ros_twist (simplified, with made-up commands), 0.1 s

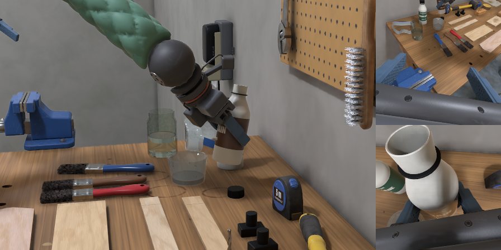R 741 -653 118, 55 -34 -76, -50 -86 2, 58. L 742 16 280, 0 -89 -46, -99 6 -10, 110. Camera -316 -1192 454, 82 50 -26, 52 -86 -2

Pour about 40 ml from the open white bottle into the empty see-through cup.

right_twist: {linear: {x: 0.109, y: -0.151, z: -0.080}, angular: {x: -0.28, y: -0.53, z: -0.22}}
right_gripper: {position: 0.055}
left_twist: {linear: {x: 0.001, y: 0.007, z: -0.001}, angular: {x: 0.00, y: 0.00, z: 0.00}}
left_gripper: {position: 0.110}
